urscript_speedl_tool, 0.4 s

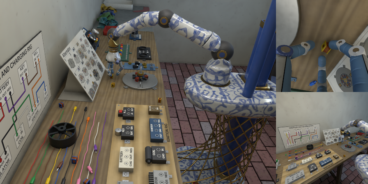R -118 705 1387, 0 100 0, -98 0 18, 34, tips 0 -25 147, 21 12 147, -22 13 147. Base. Camera 743, 3 52 86, 100 -5 0

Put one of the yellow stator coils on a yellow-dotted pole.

speedl(in_tool([0.000, 0.000, 0.018, 0.00, 0.00, 0.00]), a=5)
rq_move(194)
set_thumb([0.000, 0.000, 0.000])
set_index([0.000, 0.000, -0.002])
set_middle([0.000, 0.000, 0.000])
set_base([0.000, 0.000, 0.000])
